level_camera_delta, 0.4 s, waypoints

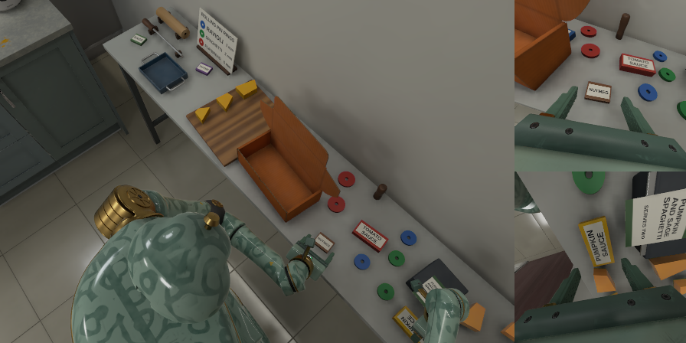R 460 1141 108, 10 98 -15, 80 1 60, 74. L 186 1165 349, 50 62 61, 76 2 -65, 79. Base. Camera 1227, -1 88 47, 100 1 0

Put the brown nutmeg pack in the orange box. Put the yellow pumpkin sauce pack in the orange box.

R504565499501497499500 L526547531500499500500 B500500500
